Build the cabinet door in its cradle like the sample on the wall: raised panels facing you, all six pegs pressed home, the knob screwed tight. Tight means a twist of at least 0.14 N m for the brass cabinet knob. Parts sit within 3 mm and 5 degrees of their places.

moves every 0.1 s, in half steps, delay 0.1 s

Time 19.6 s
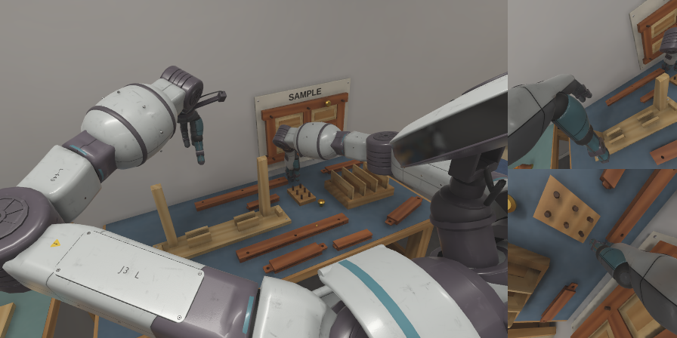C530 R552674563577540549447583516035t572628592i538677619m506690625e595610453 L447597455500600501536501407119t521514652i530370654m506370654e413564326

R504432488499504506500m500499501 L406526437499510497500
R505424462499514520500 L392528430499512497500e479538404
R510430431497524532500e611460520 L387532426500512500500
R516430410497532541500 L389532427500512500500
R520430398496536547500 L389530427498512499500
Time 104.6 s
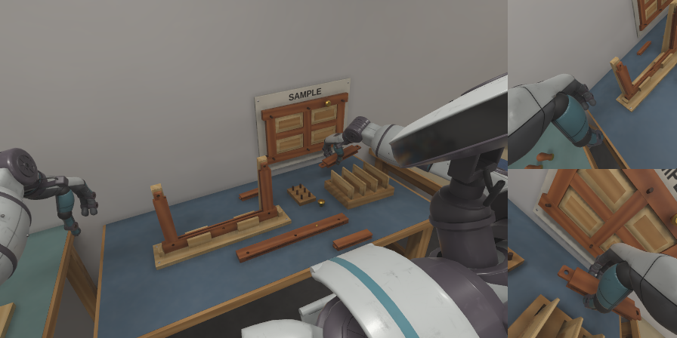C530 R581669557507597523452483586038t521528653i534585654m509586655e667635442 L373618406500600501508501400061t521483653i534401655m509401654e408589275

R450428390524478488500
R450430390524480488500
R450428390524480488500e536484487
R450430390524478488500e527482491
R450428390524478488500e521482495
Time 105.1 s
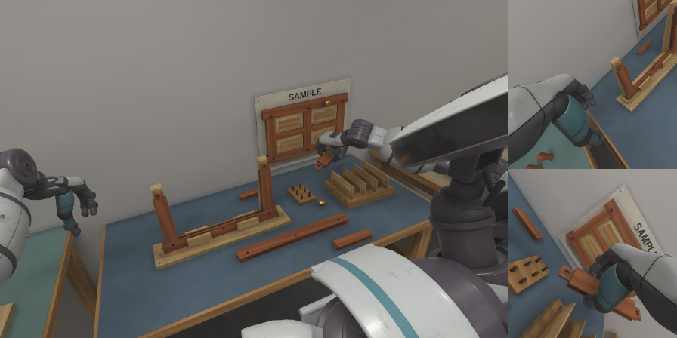C530 R569650530511588547435471570038t521528653i534585654m509586655e680633436 L373618406500600501508501400061t521483653i534401655m509401654e408589275

R448430389524480487500
R450430390524480487500
R452428391524478488500
R452428391524478488500t503525494
R450432390527480487500e480484517
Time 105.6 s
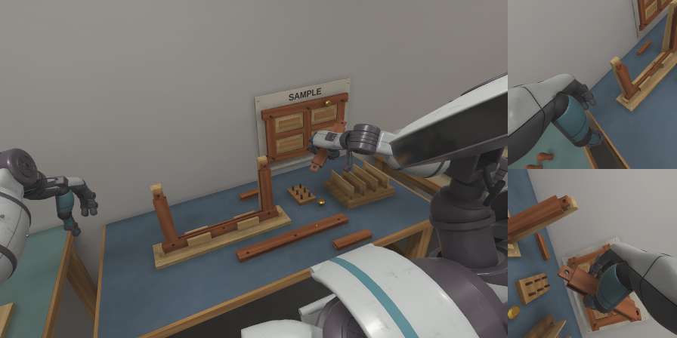C530 R557632502508573567420465549038t521528653i534585654m509586655e682630436 L373618406500600501508500400061t521483653i534401655m509401654e408589275

R441440390527478487500e466486523
R429450397528476485500e452494529
R410478408530476484500e430512532
R393504424530476484500e415528531
R383532444530476486500e412538523
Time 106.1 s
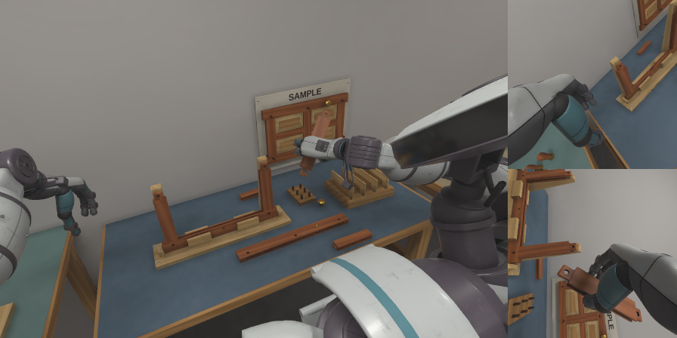C530 R538620476501553585408466522038t522527653i534585654m509586655e673629441 L373618405500600501509501400061t521483653i534401655m509401654e408589275

R380552462528476485500e416542516
R382564472527478487500e419544511
R384568478526478488500e421544505
R383568479526476488500e423540502
R383568479527476487500e424534500
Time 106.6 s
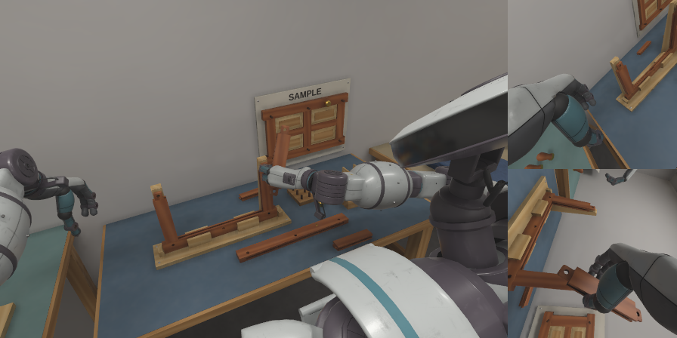C530 R508633468488532594403475496038t522527653i534585654m509586655e650639445 L373618406500600500509500400061t521483653i534401655m509401654e408589275

R383568479527478487500e422530499
R383568479524478487500e423526497
R383568479524478488500e421522496
R386566481524478488500e424518495
R397562486523478489500e431516495
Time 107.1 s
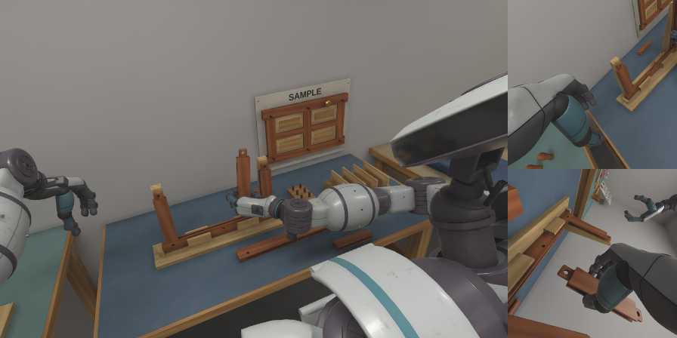C530 R477649462472511595404490474038t522527653i534585654m509586655e629647445 L373618406500600500509500400061t521483653i534401655m509401654e408588275

R413554495518482491500e441512493
R435546510513488493500
R453536521507492495500
R471530530
R482520531
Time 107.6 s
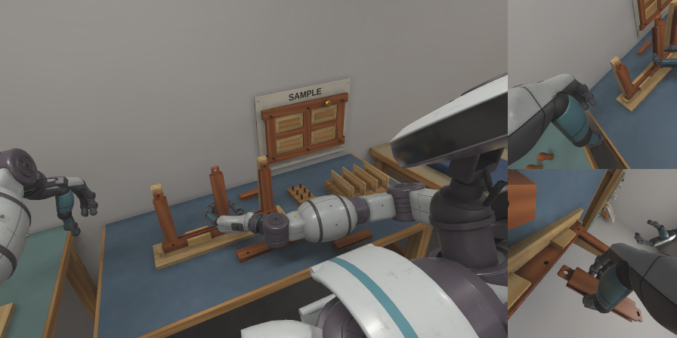C530 R458661463462501593407500462038t522527653i534585654m509586655e614651443 L373618406500600500509500400061t521483653i534401655m509401654e408588275

R492512521500498500500
hold
hold
hold
R502498501
hold
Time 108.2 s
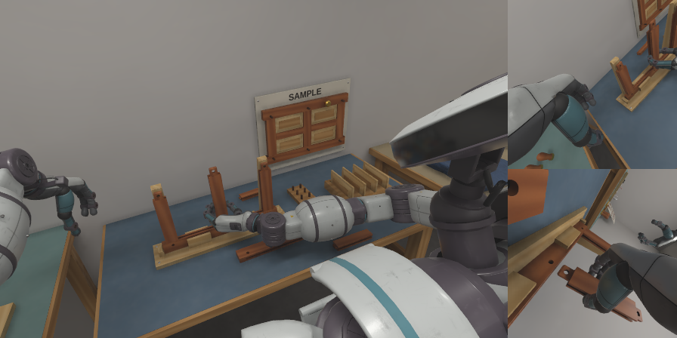C530 R456663466461501592408500461038t522527653i534585654m509586655e613652442 L373618406500600501509501400061t521483653i534401655m509401654e408589275

hold
R499500502
R494506508502498501500
R491514513501496503500
R493518510
R497516505t501525494i498487497m500488495
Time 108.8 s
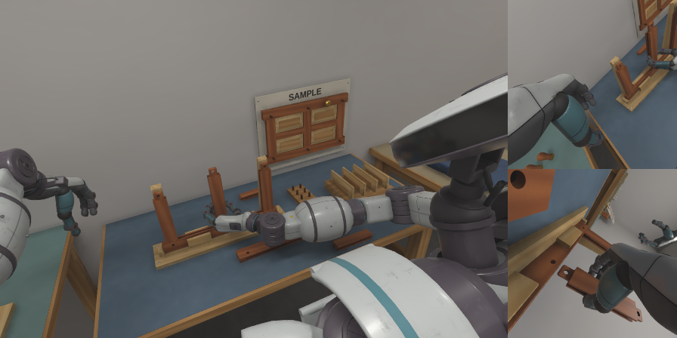C530 R455665468460500592408499460038t522527653i534585654m509586655e613653442 L373618406500600501509501400061t521483653i534401655m509401654e408589275

R498512499502500501500e497504496
R499514497
R500514500
R500518500
R499516502
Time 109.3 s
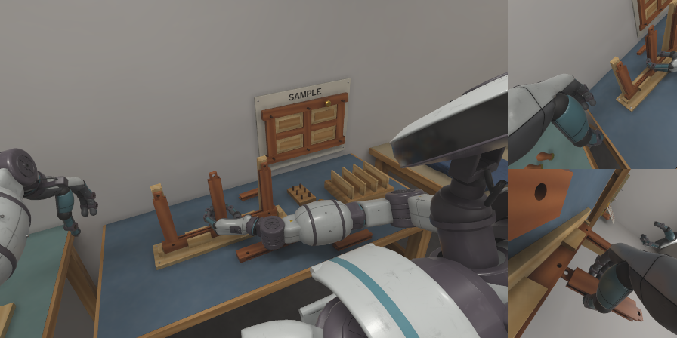C530 R455668468460500592408499460037t522527653i534585654m509586654e612655440 L373618405500600501509501400061t521483653i534401655m509401654e408588275

R500518500
R502520501
R500522500
R500516500
hold
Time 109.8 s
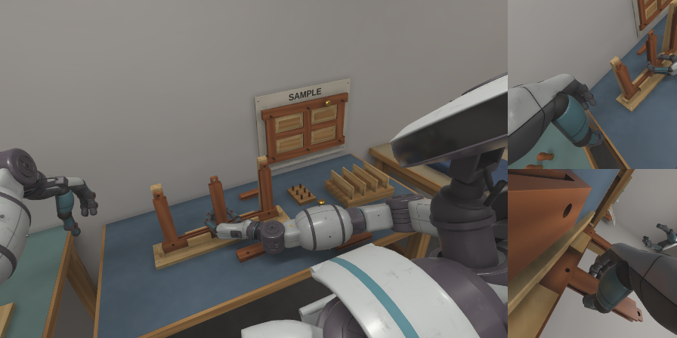C530 R454673468460499592408499460037t522527653i534585654m509586654e612658438 L373618406500600501509501400061t521483653i534401655m509401654e408588275

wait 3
Rt501513498i499493499m500494498
Rt501500500i500499500m500499500
Rt500499500i500501500m500501500
hold
Rt500500499i500501500m500501500
Ri500501500m500501500
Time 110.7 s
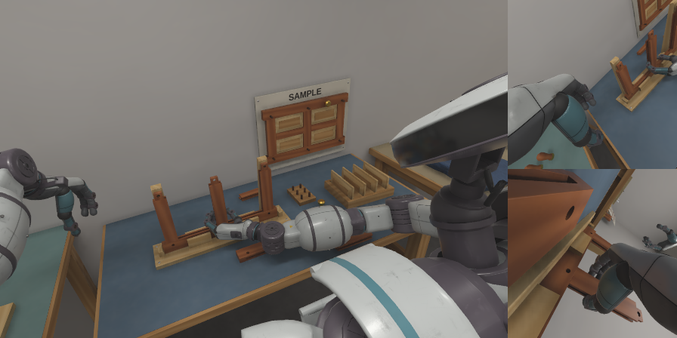C530 R454673468460499592408499460042t521525653i533587655m509587654e612659438 L373618406500600501509501400061t521483653i534401655m509401654e408588275

Rt500496500i500505500m500505500
Rt500492501i500511500m500510500
Rt500492501m500509500
Rt500496500
hold
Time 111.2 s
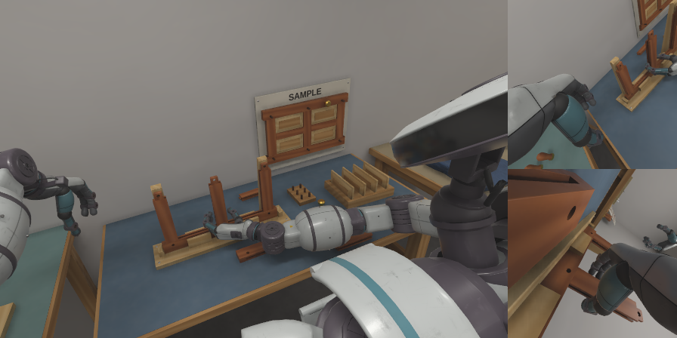C530 R455674468460499592408499460060t521517654i534598655m509597655e612659438 L373618406500600501509501400061t521483653i534401655m509401654e408588275

hold
R505498489
R516498468
R521498454e519506498
R520498456e514506498
R513498470e510504498
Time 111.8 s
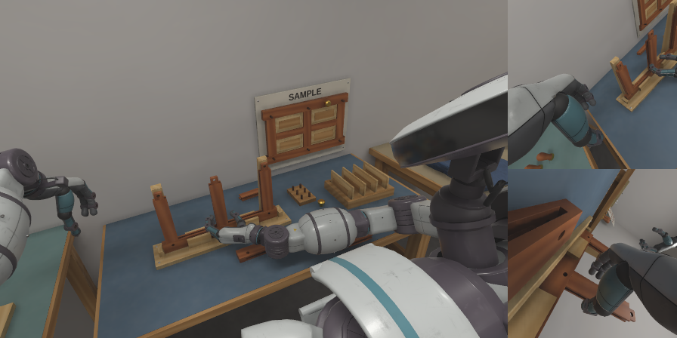C530 R458673462460500592409499460061t521517653i534598655m509598655e615660437 L373618406500600501508501400061t521483653i534401655m509401654e408588275

Re505504498
R501500498
hold
hold
R528492503492500498500t500505500i500496500m500496500
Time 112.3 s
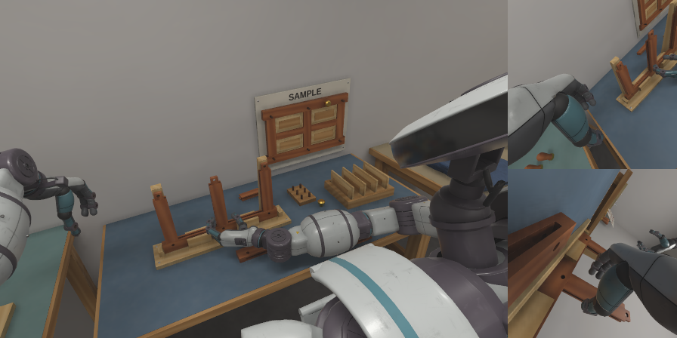C530 R459673459460500592408499460061t521517653i534598655m509598655e616660437 L373618406500600501509501400061t521483653i534401655m509401654e408589275

R558482509482500496500t500509500i500493500m500493500e556462526
R590472516475500492500t500511500i500490500m500490500e586434539
R609466519470500489500t500511500i500490500m500490500e602416542
R623464519464500487500t500509500i500494500m500495500e615402538
R629464520461500485500t500502500i500494500m500495500e621392531
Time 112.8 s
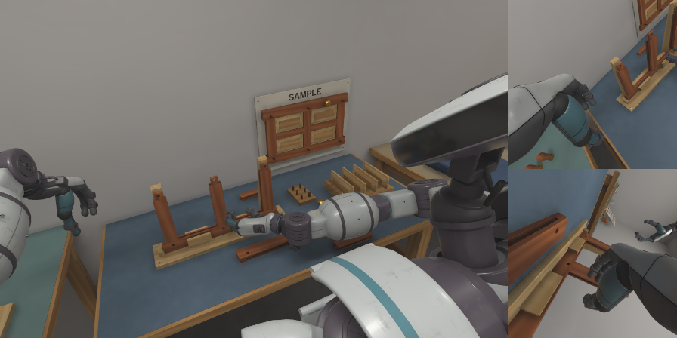C530 R478668462461519590408497460036t521530653i534587655m509587655e631649444 L373618406500600501508501400061t521483653i534401655m509401654e408588275

R631462521461500485500t500503500m500496500e623382522
R632462522461500485500t500507499i500495499m499495499
R631460525461500485500t500501500i500499500m500499500
R629466529460500482500t500502499i500498499m500498499
R618472537462500483500t500498500i500501500m500501500e599366480
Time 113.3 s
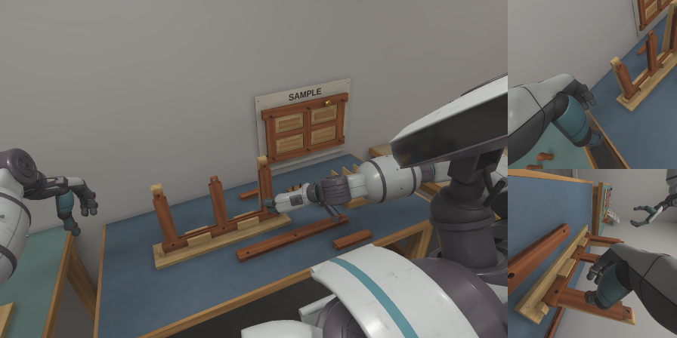C530 R512660467465552578408496461026t521535653i534581655m509582654e663621448 L373618406500600501509501400061t521483653i534401655m509401654e408589275

R608476543462500486500
R595482547466502487500m500501501
R581486552469502487500
R573492555472502488500
R571492560472502488500e527464482
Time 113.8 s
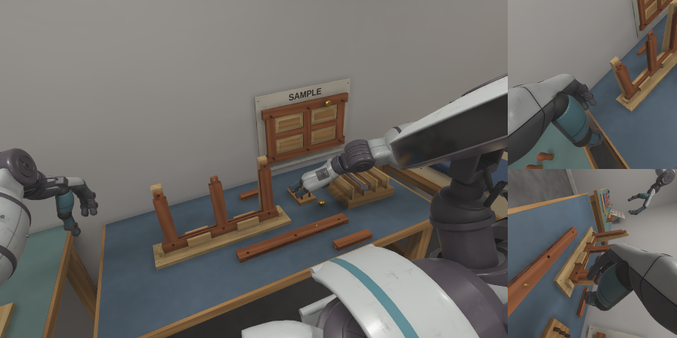C530 R537657477473576559407496463027t521534653i534582654m509582655e683593442 L373618405500600501509501400061t521483653i534401655m509401654e408589275

R571496567470502487500e529514483
R571498573470500489500e519532489
R579500584468500488500e506522496
R588504593464500487500e493514505
R591500599462500486500e477508515
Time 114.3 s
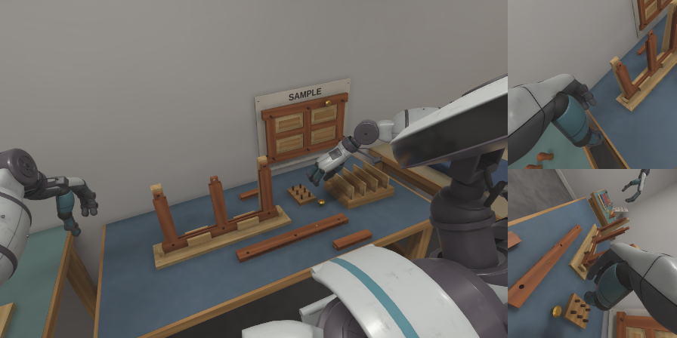C530 R557657495481591537407496464027t521534653i534582654m509582655e689593438 L373618406500600501508501400061t521483653i534401655m509401654e408589275

R594502603462502483500e461506525
R590504601462502483500e450502529
R587510595463502484500e438504534
R569518577471502486500e440506530
R549538554481502488500e445514529
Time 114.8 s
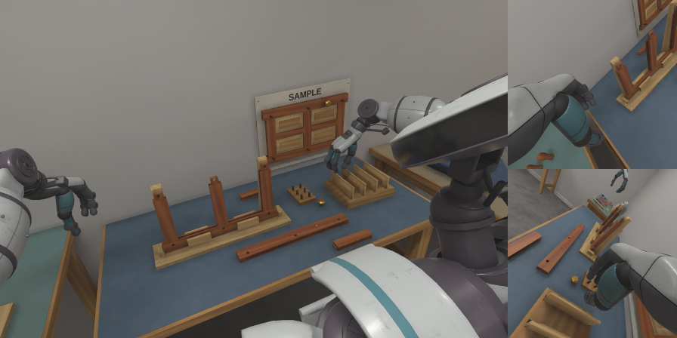C530 R580658518492600505406494465027t521534653i534582654m509582655e680595444 L373618406500600501509501400061t521483653i534401655m509401654e408589275

R529548532488500492500e460518518
R513546515
R503532504
R500514500
R502502501501502498500
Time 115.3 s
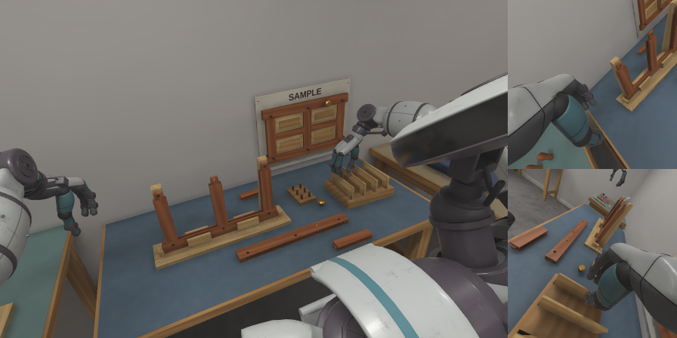C530 R585667524496600498406495465027t521534653i534582654m509582655e671599448 L373618406500600500508500400061t521483653i534401655m509401654e408589275

hold
R500500500
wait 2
R500500500500502500500
R504494502500512500500
R510490503500526500500
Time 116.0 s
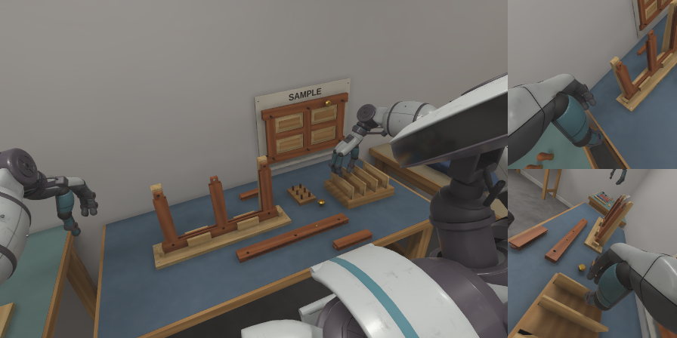C530 R585667524497600498406496466027t521534653i534582654m509582655e671599448 L373618406500600501509501400061t521483653i534401655m509401654e408588275

R518484504500542500500
R521480506500552500500e560476470
R523476507501560503500e564468467
R522476509502562501500
R523478507502564501500
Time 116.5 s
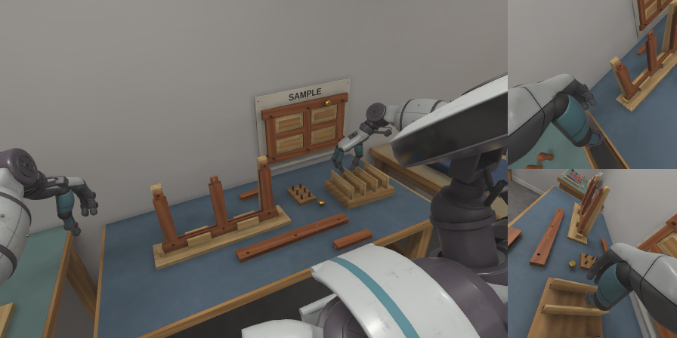C530 R589663526497600499400497504027t521534653i534582654m509582655e683594442 L373618406500600501508501400061t521483653i534401655m509401654e408588275

R523476507502564501500
R523476507501564503500
R522478509502562501500e534460472
R524482510500562500500
R524484510500564500500
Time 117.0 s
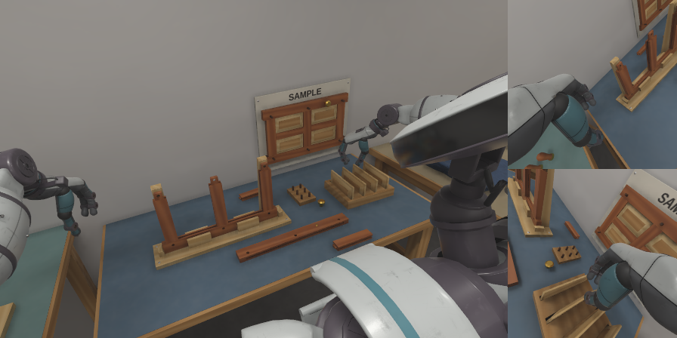C530 R595658528497600500418497557027t521534653i534582654m509582655e695587433 L373618406500600501509501400061t521483653i534401655m509401654e408588275

R527490509502564501500
R529492510502564501500
R532496512500564500500e502488496
R530498513501564498500e490486506
R530502513501564498500e487486509
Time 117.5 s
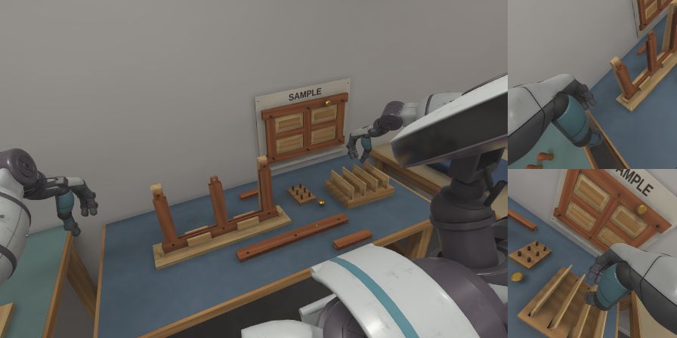C530 R603655530497600502462497592027t521534653i534582654m509582655e699581430 L373618406500600501509501400061t521483653i534401655m509401654e408588275

R528500512501564498500
R530500511499564497500
R530502511499564497500
R530502513499564497500e462490526
R530502513499564497500e460488527
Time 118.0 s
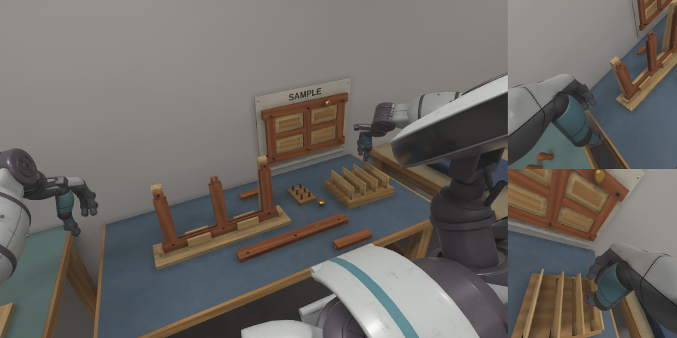C530 R610655533498600503517498598027t521534653i534582654m509582655e694580433 L373618406500600501509501400061t521483653i534401655m509401654e408588275

R530500513498564499500e453490530
R530502511498564499500e454494529
R531502509497564496500e449494530
R530502511497564496500e445500533
R530508511496562498500e450504529
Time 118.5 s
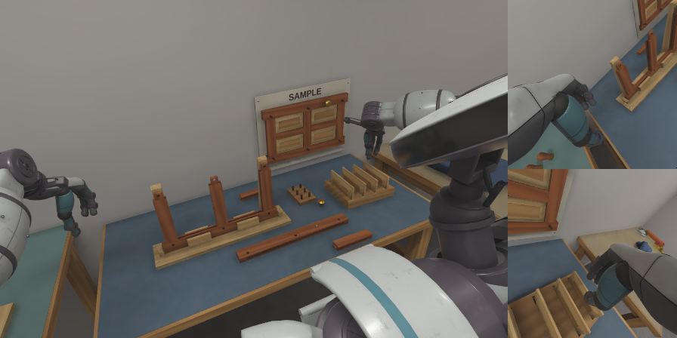C530 R618656536500600502567498574027t521534653i534582654m509582655e684578440 L373618406500600501509501400061t521483653i534401655m509401654e408589275

R529520510496558498500e451510527
R526540506496546498500e456516525
R518552504496532498500
R510554503496518498500
R504546500
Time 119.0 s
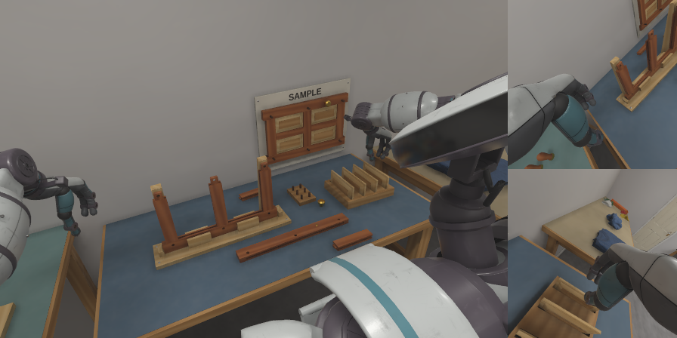C530 R625662539501600500593499537027t521534653i534582654m509582655e674581446 L373618406500600501509501400061t521483653i534401655m509401654e408588275

R500526500
hold
hold
hold
hold
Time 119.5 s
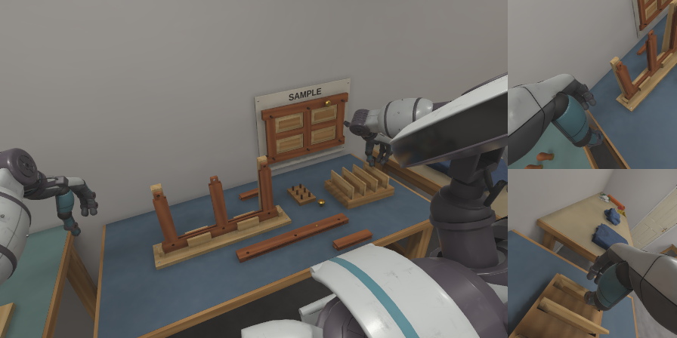C530 R626668539501600499594499534027t521534653i534582654m509582655e672584447 L373618406500600501509501400061t521483653i534401655m509401654e408588275

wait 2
R501526498
R499550497
R500562496e489524508
R498554499499500502500e490518506
R500544500e494516504
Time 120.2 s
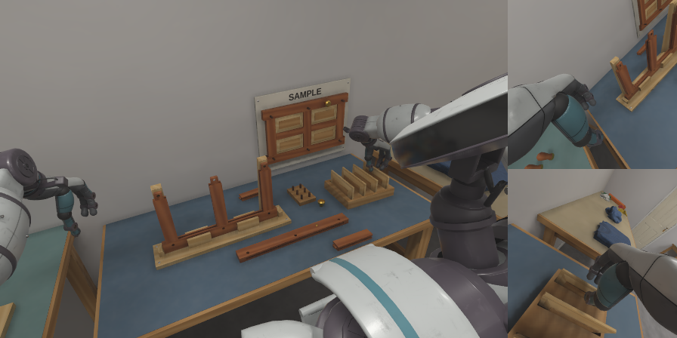C530 R626676538502600499594499534027t521534653i534582654m509582655e671587447 L373618406500600501509501400061t521483653i534401655m509401654e408588275

R501536498e493518505
R501520498e496508503
hold
hold
hold
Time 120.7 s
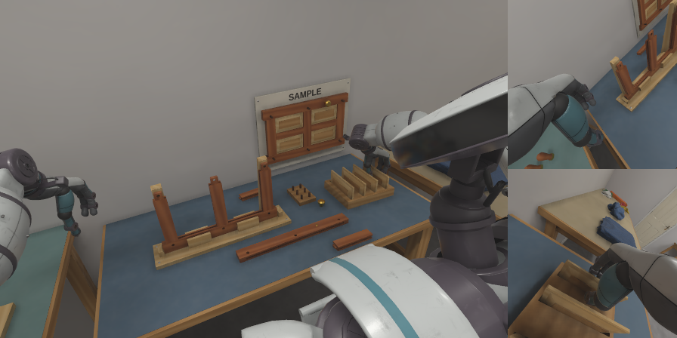C530 R626684538501600499594500534027t521534653i534582654m509582655e670590448 L373618406500600501508501400061t521483653i534401655m509401654e408589275

R500500500
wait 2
Rt500502500i500497500m500496499
Rt500504500i500496500m500494499
Ri500496500m500495500
Rt500503500i500496500m500496500
Rt500503500i500496500m500496500
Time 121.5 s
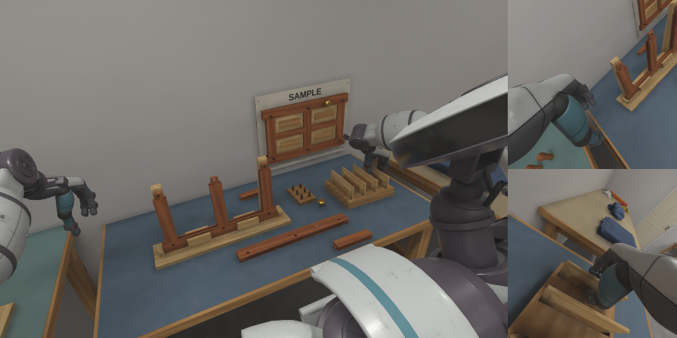C530 R626684538501600499594500534020t522538653i534578654m509577654e670590448 L373618406500600501509501400061t521483653i534401655m509401654e408589275

Ri500496500m500495500
Rt500503500i500496500m500496500
Rt500503500i500496500m500501500
Rt500503500i500495500m500501500
Rt500502499i500499499m500498499
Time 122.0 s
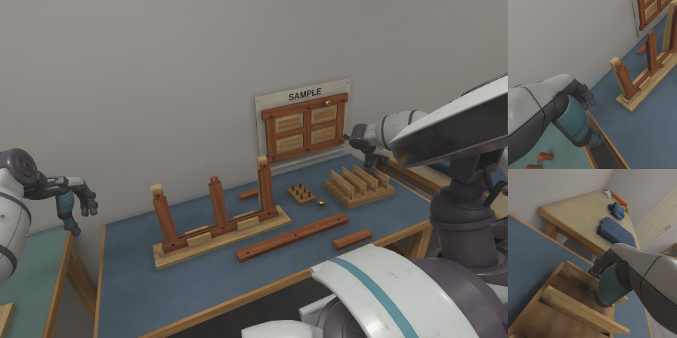C530 R626684538501600499594500534011t522541653i534573655m509573655e670590448 L373618406500600501508501400061t521483653i534401655m509401654e408589275

Rt500508497i499496498m499494498
Rt501515495i498493497m499491497
R500486500t501516495i498492497
R500460500
R499438502
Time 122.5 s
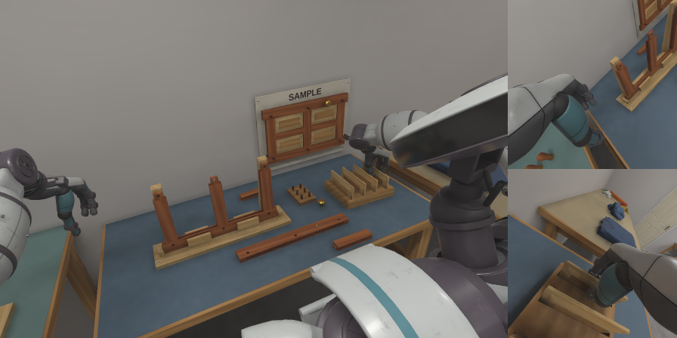C530 R626683538501600499594500534008t521543652i533572654m509571654e670590448 L373618406500600500509500400061t521483653i534401655m509401654e408589275

R500430500500498500500
R489428495500494500500e511464492
R471420490500486500500e508460493
R453410483498480499500e506458492
R443400476498474499500e506458492
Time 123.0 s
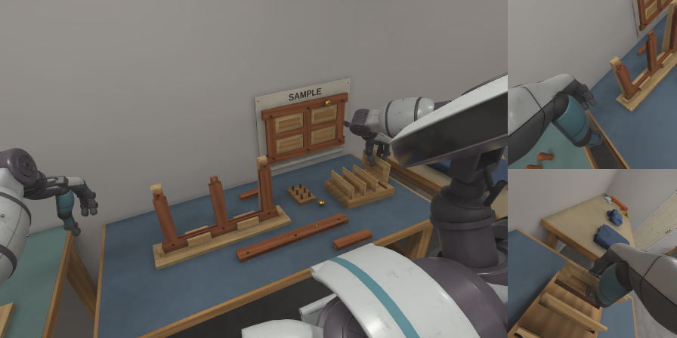C530 R623665538501600499592500539008t521543652i533572654m509571654e673582446 L373618406500600501509501400061t521483653i534401655m509401654e408588275

R435388474499472502500e505450489
R435382474499470502500e500448491
R435386474500470500500e498450490
R432384475500470500500e493452492
R432382475500470500500e491450491
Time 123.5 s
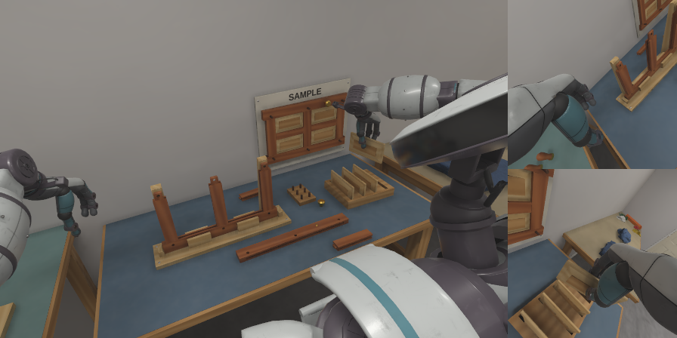C530 R607638531501600499579500561008t521543652i533572654m509571654e674570444 L373619405500600500509500400061t521483653i534401655m509401654e408589275

R435388474497470501500e489450490
R431386472499470502500
R428390470500468500500
R418402468500468500500e472458497
R406416464499466502500e464458500
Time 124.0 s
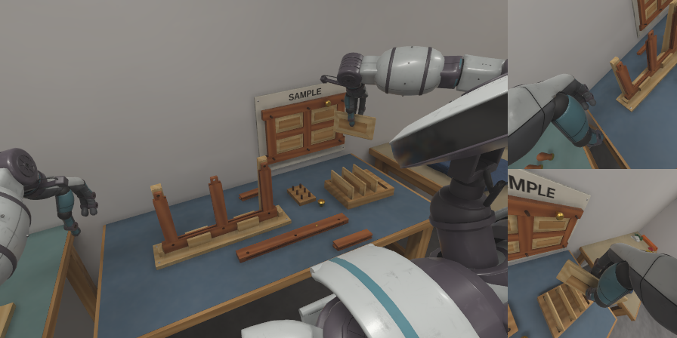C530 R590608524501600500560500580008t521543652i533572654m509571654e671558442 L373618406500600501508501400061t521483653i534401655m509401654e408589275

R391434459499466502500e455464504
R383458452500468500500e446472509
R377476452500468500500e440478512
R374490452499468502500e436486515
R376498453499470502500e436492515
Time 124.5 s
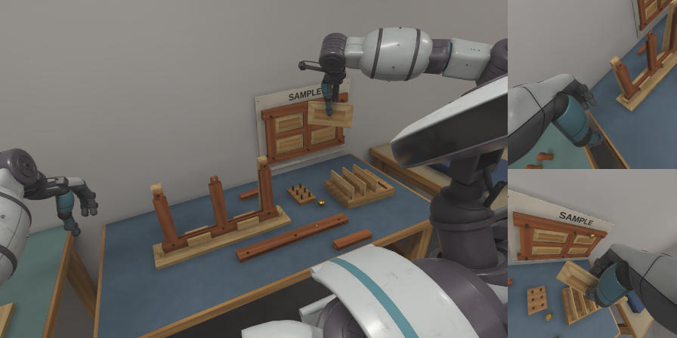C530 R562593513501600500534500594008t521543652i533572654m509571654e658549443 L373618406500600500509500400061t521483653i534401655m509401654e408589275

R377502452499470502500e430492514
R375504451499470502500e427492512
R373506450499470502500e425496512
R375514451500468500500e425502512
R377520452501468503500t501514496m500492496e423506511
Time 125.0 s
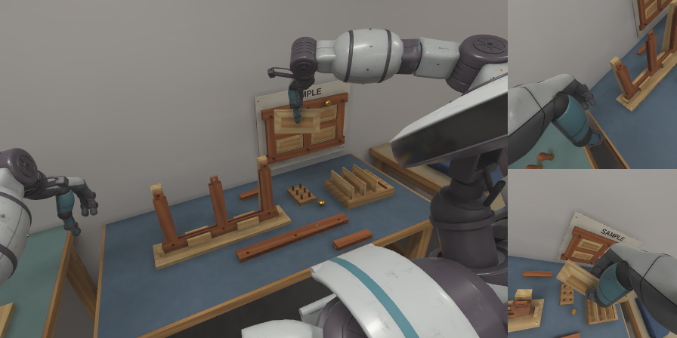C530 R529593500501600499507501600008t521543652i533572654m509571654e639546447 L373618406500600500508500400061t521483653i534401655m509401654e408589275

R377524452501468503500e421510510
R378530452499470502500e419516509
R380532453499470502500e419516506
R384534455499470502500e419520504
R395534459499472502500e428520502
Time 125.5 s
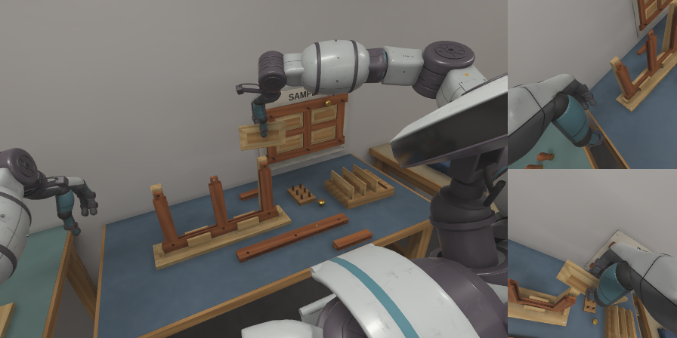C530 R498600487501600499479501598008t522543652i533572654m509571654e618549448 L373618406500600500509500400061t521483653i534401655m509401654e408588275

R414532466499478502500
R442534478499486502500
R471532490501492503500
R490528497
hold
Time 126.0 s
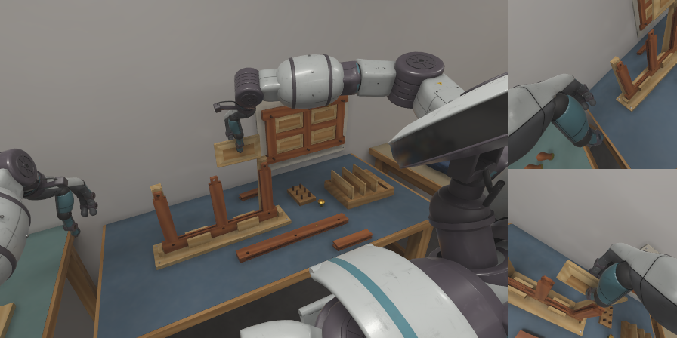C530 R478609479501600499462502593008t522543652i533572654m509571654e603554449 L373618406500600501509501400061t521483653i534401655m509401654e408588275

hold
hold
hold
hold
hold
